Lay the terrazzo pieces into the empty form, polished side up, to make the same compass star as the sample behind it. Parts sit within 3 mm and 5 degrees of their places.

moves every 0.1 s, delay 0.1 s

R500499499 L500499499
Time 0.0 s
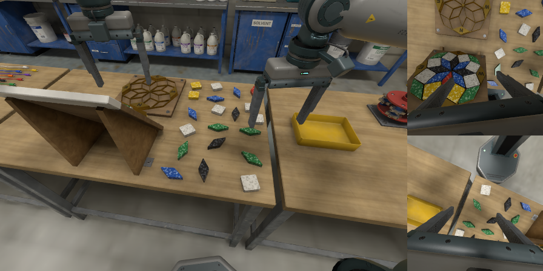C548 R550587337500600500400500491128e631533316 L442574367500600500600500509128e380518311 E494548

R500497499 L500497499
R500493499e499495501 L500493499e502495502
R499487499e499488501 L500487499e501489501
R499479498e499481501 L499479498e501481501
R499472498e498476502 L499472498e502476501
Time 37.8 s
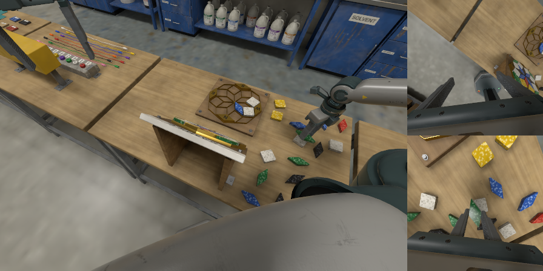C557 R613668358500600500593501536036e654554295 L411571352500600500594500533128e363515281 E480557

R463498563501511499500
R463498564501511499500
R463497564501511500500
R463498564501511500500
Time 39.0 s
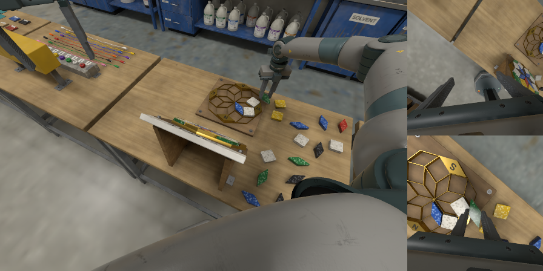C557 R581668416500600499600500503036e613566344 L411571351500600500594500533128e364514281 E480557

R483509529501509500500
R490508516
hold
hold
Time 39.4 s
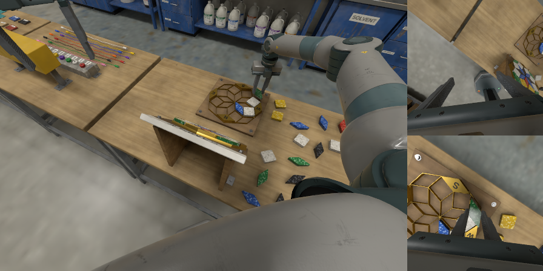C557 R575671427500600499600500493036e598571351 L411571351500600500594500533128e364514280 E480557

hold
hold
hold
R500504499500501500500
R500510499
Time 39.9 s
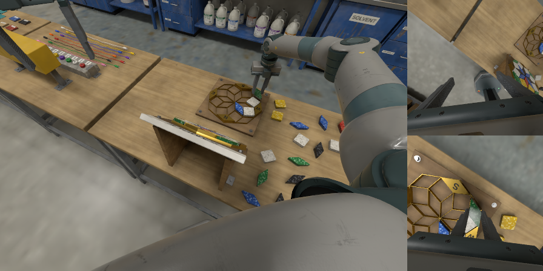C557 R575671428500600500600500492036e597572352 L411571351500600500594500533128e364514281 E480557

R500514498
R499514498
R500510498
R499507498500500500510
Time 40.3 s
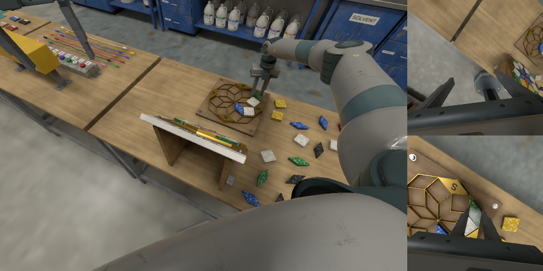C557 R575675428500600500600500491036e595574352 L411571351500600500594500533128e364514281 E480557

R500503498500500500507
hold
hold
R499497498
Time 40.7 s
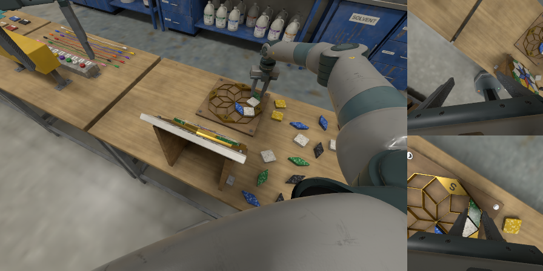C557 R575678428500600500600500491043e594576352 L411571351500600500594500533128e364514281 E480557

R499490498
R500482498
R505477495500501500500
R513476491500503500510
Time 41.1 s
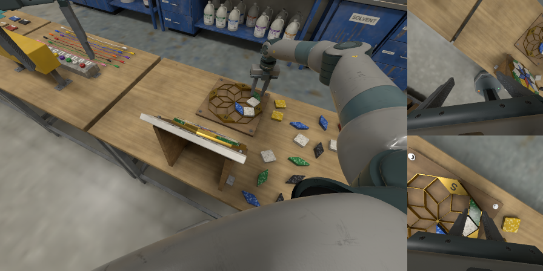C557 R575676428500600500600500491043e595575352 L411571351500600500594500533128e364514281 E480557

R525479485500505500500
R535483480500507500500
R547488473500508500500
R555492468500508500500
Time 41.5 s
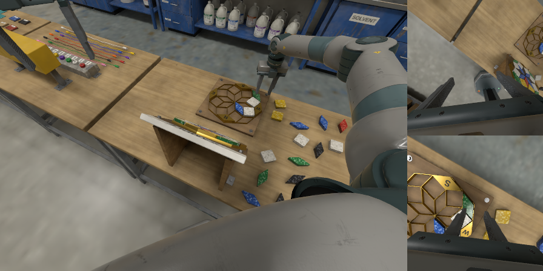C557 R581669425500600500599500487053e604570349 L411571351500600500594500533128e364514281 E480557

R560495465500508500500
R562497464500508500500
R562498464500508500500e541489469
R562498464500508500500e538490469
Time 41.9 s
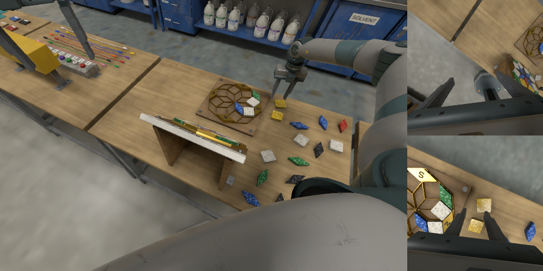C557 R601668414500600500597500477053e620567339 L411571351500600500594500533128e363514281 E480557

R562498465500508500500
R562498464500508500500
R562498464499507500500
R563498464499507500500
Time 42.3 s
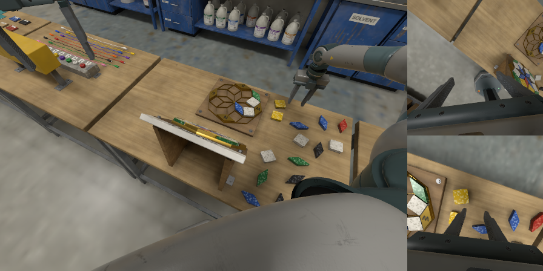C557 R621668403500600500595500469053e632563328 L411571351500600500594500533128e363515281 E480557

R562498464500508500500
R562499465500508500500
R557503467500508500500
R551509471500508500500
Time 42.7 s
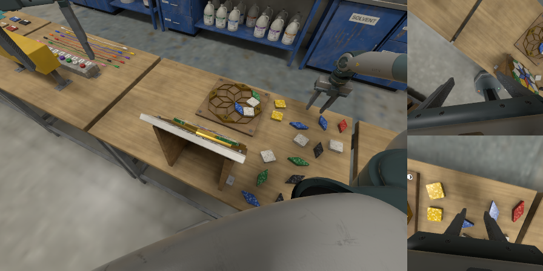C557 R638668393500600500592500462053e641561317 L411571351500600500594500533128e363515281 E480557

R540517477500507499500
R530521483500506499500
R517517489500504499500
R508510494
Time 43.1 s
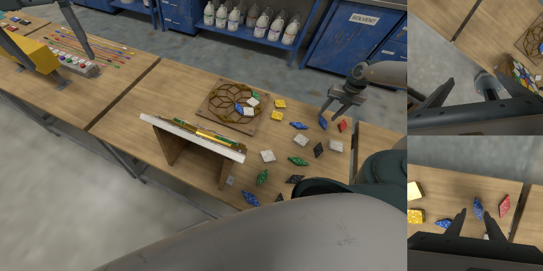C557 R653673385500600500589500454053e644562312 L411571351500600500594500533128e363515281 E480557

hold
hold
hold
hold
R500506499500501500500
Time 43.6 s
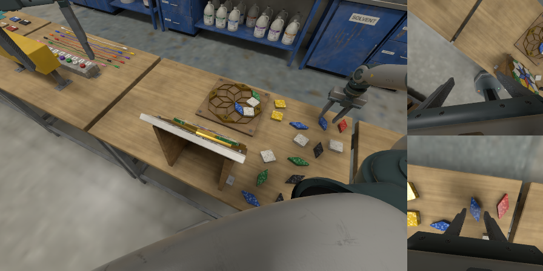C557 R654675384500600500588500453053e644563312 L411571351500600500594500533128e363515281 E480557

R500512500
R500517500
R500516500
R499512499
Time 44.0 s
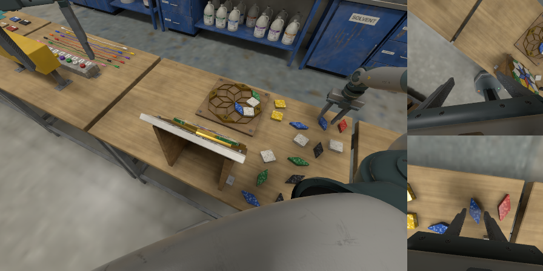C557 R654679385500600500588500452053e643564314 L411571351500600500594500533128e363515281 E480557

R500508499
hold
hold
hold
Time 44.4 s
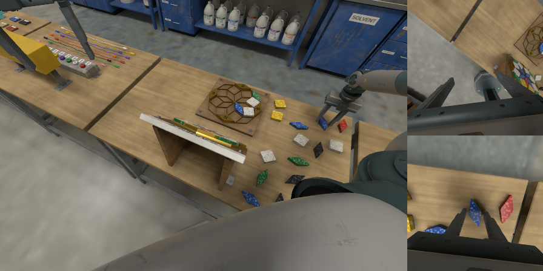C557 R654682385500600500588500452053e642566315 L411571351500600500594500533128e363515281 E480557

R499499498500500500460
R499498498500500500460
R499498498500500500460
R500498499500500500490
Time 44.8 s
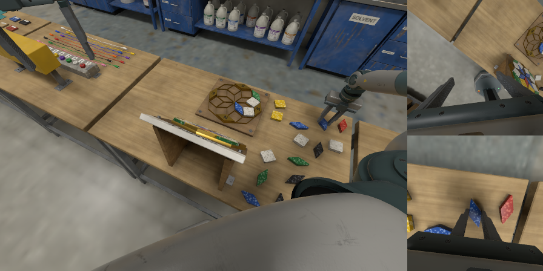C557 R654683384500600499588500452036e642567315 L411571351500600500594500533128e363515281 E480557

R500497499501500500490
R499490499501500500490
R498481499500501500500
R493471501500504500500
R486465504500509500500
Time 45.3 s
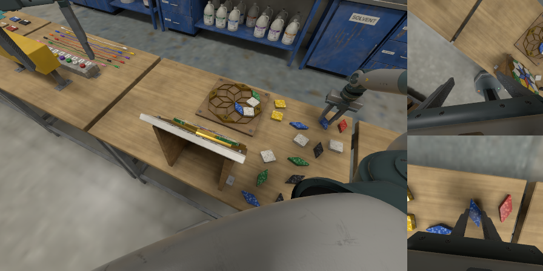C557 R654680384500600500588500452036e642565314 L411571351500600500594500533128e363515281 E480557

R473466509500514500500
R461472513500517500500
R448480518500519500500
R439486522500520500500e485500522
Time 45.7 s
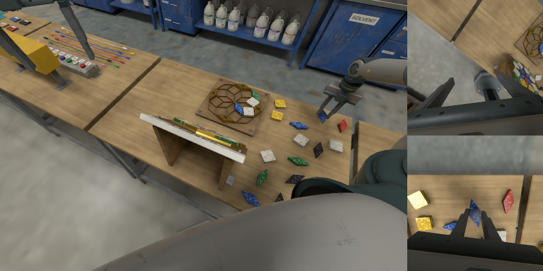C557 R646670388500600500580500440036e644562313 L411571351500600500594500533128e363515281 E480557

R433491524500520500500e479500530
R431495524500520500500e475504534
R431497524500520500500e472506535
R430498524500520500500e469506535
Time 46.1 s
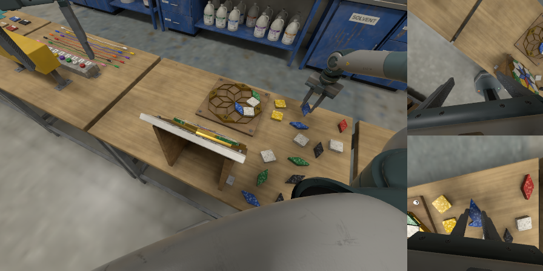C557 R626668396500600500565500424036e639561319 L411571351500600500594500533128e363515281 E480557

R430498524500520500500
R430498525501520500500
R430498525501520500500
R430498525501520500500
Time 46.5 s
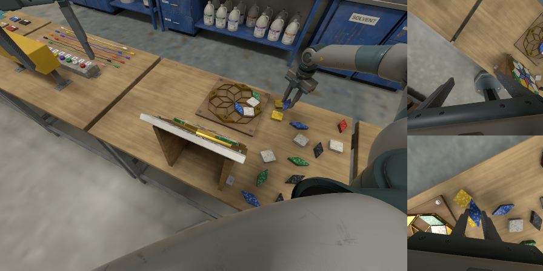C557 R604668404500600500547499412036e630563330 L411571351500600500594500533128e363515281 E480557

R430498524500520501500
R430498524500520501500
R430498524500520500500
R431499524501520500500
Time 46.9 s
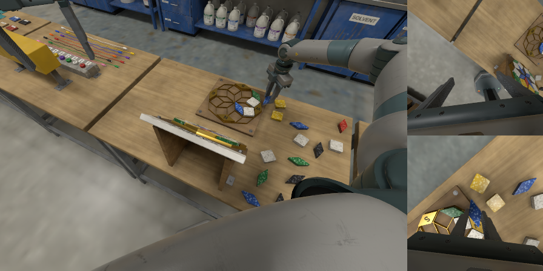C557 R583668413500600500526500404036e618565340 L411571351500600500594500533128e363515281 E480557

R436501522501520500500
R443503519501520500500
R455507515500519500500
R467509510500517500500e462509516
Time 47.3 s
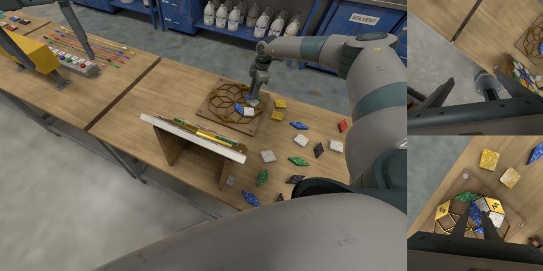C557 R564669420500600500505500400036e603568349 L411571351500600500594500533128e364515281 E480557

R481507506500512500500
R491503502
R497500500
hold
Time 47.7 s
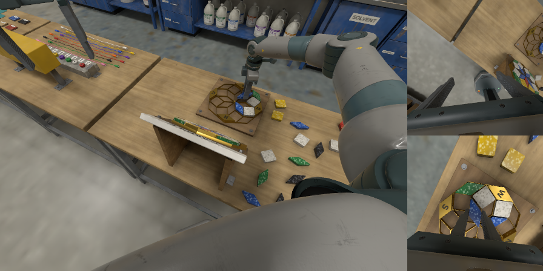C557 R557671422500600500492500400036e595569353 L411571351500600500594500533128e364514280 E480557

hold
hold
R499505498
R499511498
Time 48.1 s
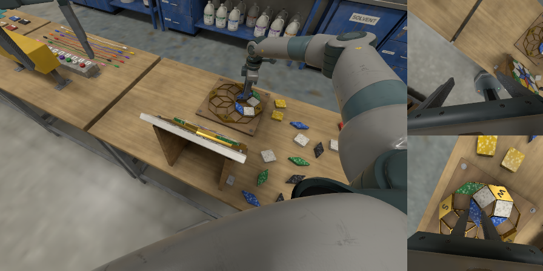C557 R557671423500600500491500400036e594569353 L411571351500600500594500533128e364514281 E480557

R499515498
R500514498
R500510499
R500506499501500500510
